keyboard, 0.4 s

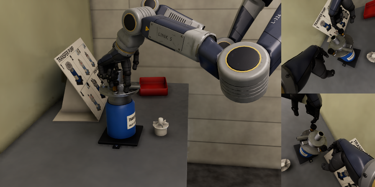R -60 305 1031, 0 100 0, -89 0 -45, 34, tips 15 13 124, 15 80 126, 6 44 74, -10 40 66, -22 39 60. L -75 305 839, 0 100 0, 71 0 -71, 33, tips 15 -13 124, 15 -80 125, 6 -43 75, -10 -40 66, -21 -39 60. Base. Camera 538, -1 37 93, 100 2 0

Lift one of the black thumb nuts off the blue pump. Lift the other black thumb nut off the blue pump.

R> a12 f2 s18 e12 x10 thumb 0 7 0 index 0 -8 0 L> a26 f2 w28 e12 x10 thumb 0 -7 0 index 0 8 0
